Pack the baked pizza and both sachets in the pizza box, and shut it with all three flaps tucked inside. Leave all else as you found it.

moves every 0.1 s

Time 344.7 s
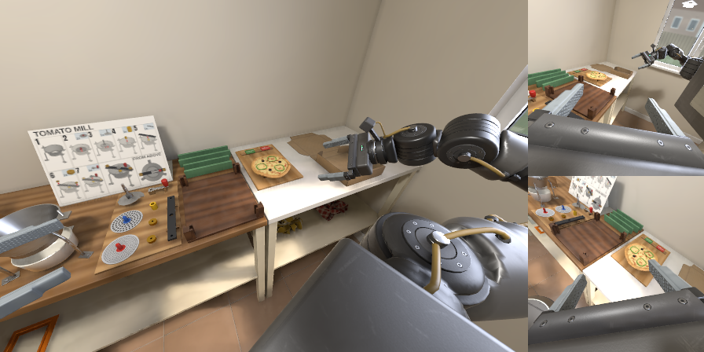C538 R546577364426550545526460588110e641558290 L420569287569507572572501431110e369604189 E457538

hold
hold
L498501500497499499500
L495502499492498497500e493487493
L491503498487497496500e488478488
L486505497482495494500e485469483
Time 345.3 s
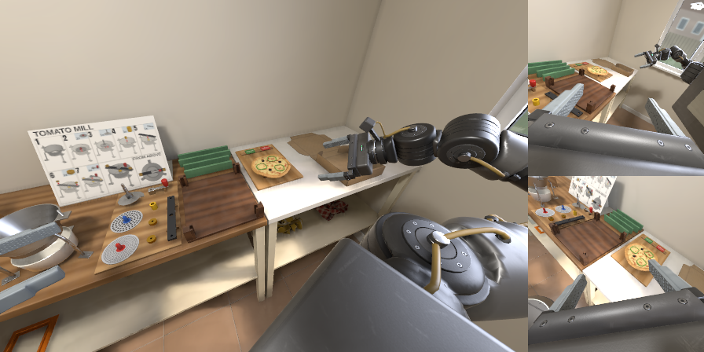C538 R546577364426550545526459588110e641558290 L418569287568513573574490433110e367599187 E457538

L481506496478492491500e485464479
L474507493474488488500e485457472
L467507490472484486500e487453466
L459506486471480483500e491451462
L453504482471476481500e496451457
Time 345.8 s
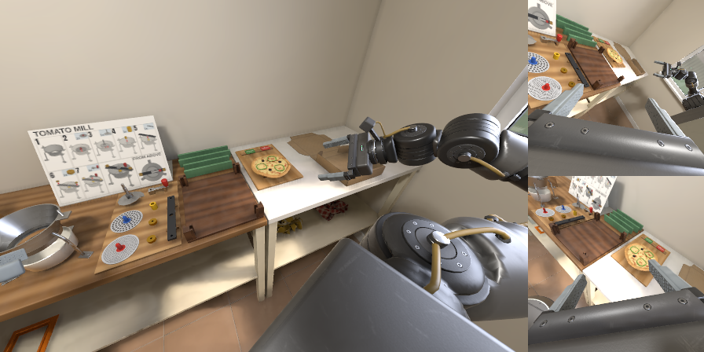C538 R546577364426550545526460588110e641558290 L403573282554532578579448466110e361580173 E457538

L449502477473473478500e501455454
L448500473476470476500e506459452
L448498470480469475500e511465451
L451497468484470475500e515472453
L456497468488472475500e517480457
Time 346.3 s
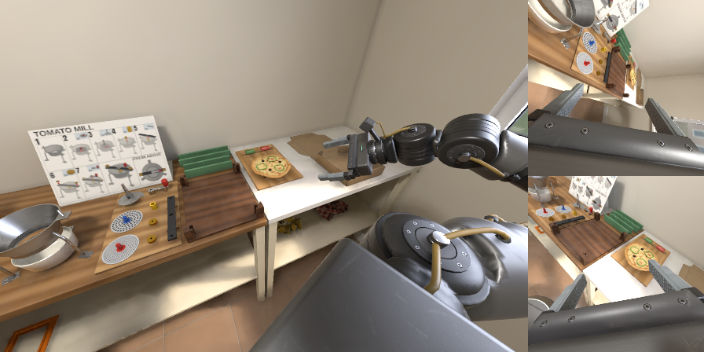C538 R546577364426550545526459588110e641559290 L379572268530543585552418523110e364561150 E457538

L461497470491475477500e517485462
L469498474494479480500e515491469
L476498480496484485500e513493478
L485498487498489490500
L492499493499494495500
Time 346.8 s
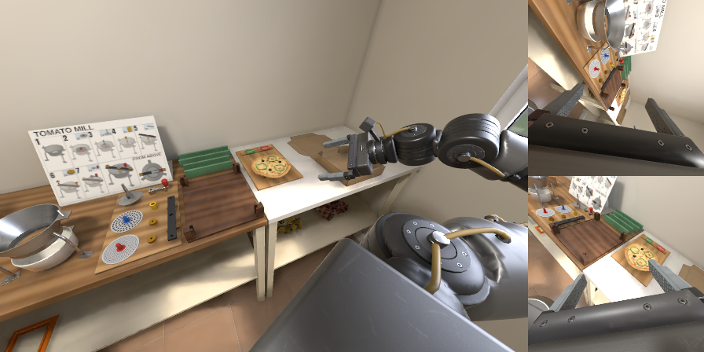C538 R546577364426550545526459588110e641558290 L366571258516543589518410540110e371556137 E457538

hold
hold
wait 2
R499499501
R497499503499500501500
R494498507498499501500
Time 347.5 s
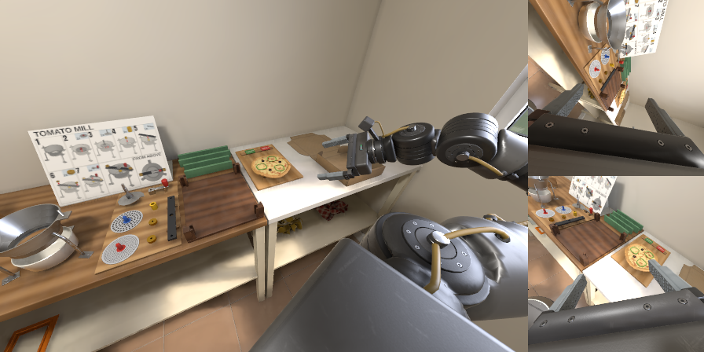C538 R545577364425550544526460588110e640558291 L366571257516543589518410540110e372556136 E457538

R491497510496499502500
R487496512496498502500e494499525
R484496514495498503500e492501529
R480495516494498504500e491500533
R476494518492498504500e487498539
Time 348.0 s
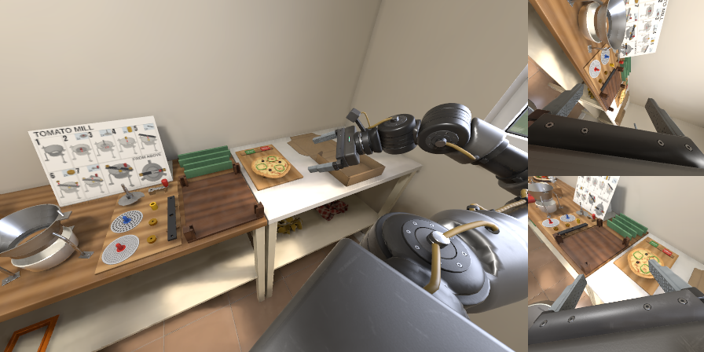C538 R538575371422550538525469592110e638557302 L366571257516543589518410540110e372556136 E457538

R472494519491497504500e486497543
R467493521491497504500e481498547
R463493521490497504500
R458493519489496504500
R453492518487496504500
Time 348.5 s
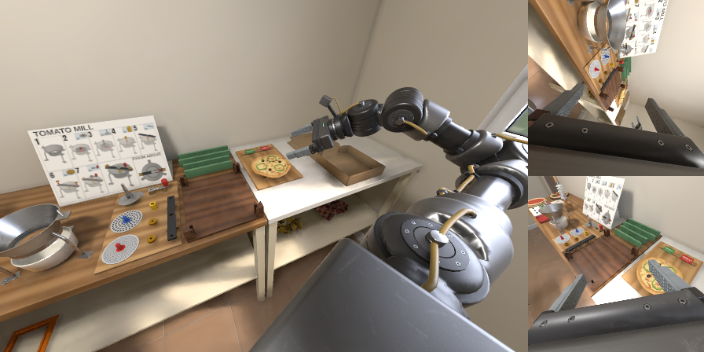C538 R520571380417550524520487597110e628556325 L366571257516543589518410540110e372556136 E457538

R448493516486496504500
R443493514485496504500
R438494510484495503500
R434494506483495502500
R431495501483495502500
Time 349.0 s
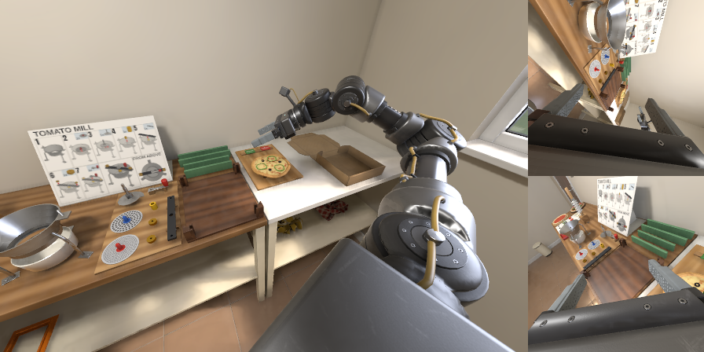C538 R491568385413550503512515598110e605555350 L366571257516543589518410540110e372556136 E457538

R428496496482495501500e439497541
R426496490482495500500e434496536
R425496484482494499500
R424498478481494498500
R425499472481494497500
